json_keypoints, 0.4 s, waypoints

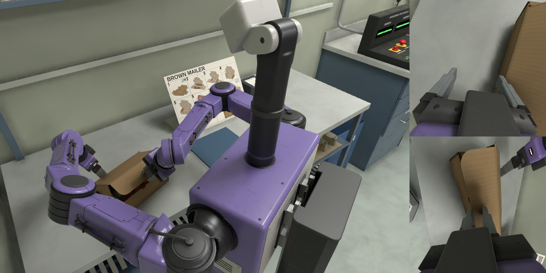R 438 -7 150, 61 -3 -79, 79 -5 61, 22. L 688 48 90, 22 -37 -90, -97 -4 -22, 94. Base. Camera -123 469 856, 45 -65 -61, -83 -56 -1
{"right": {"points": [364.5, -3.7, 244.4, 421.5, -6.4, 136.7, 454.9, -8.4, 162.7]}, "left": {"points": [661.2, 93.0, 198.3, 632.3, 45.9, 77.6, 743.2, 50.4, 102.9]}, "base": [0.0, 0.0, 0.000]}

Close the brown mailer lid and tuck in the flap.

{"right": {"points": [353.2, -2.8, 211.7, 432.8, -6.7, 119.5, 459.6, -8.3, 152.5]}, "left": {"points": [661.6, 93.2, 198.2, 632.4, 46.0, 77.5, 743.5, 50.6, 102.7]}, "base": [0.1, 0.0, 0.000]}
